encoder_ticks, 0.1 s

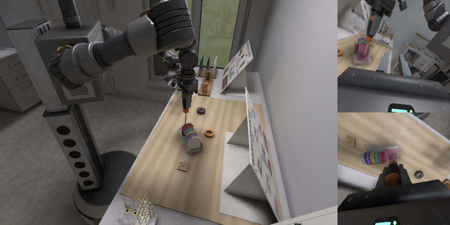R joints 117 28 -119 113 -67 16 -19, 490 -212 186, 0 -1 -100, -20 98 -1, 29. L joints 72 26 -99 88 -6 52 -103, 455 -42 184, -45 -89 -3, -87 43 25, 26. Torso joints 680. Base. Camera 295 -887 641, 13 80 -59, 98 -18 -2
3380,2361,695,3335,1288,2227,1831,29,2873,2344,924,3055,1977,2638,874,26,680,0,0,2048

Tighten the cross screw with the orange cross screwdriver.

3368,2364,708,3329,1274,2225,2182,15,2873,2343,925,3054,1977,2639,875,26,679,0,0,2048
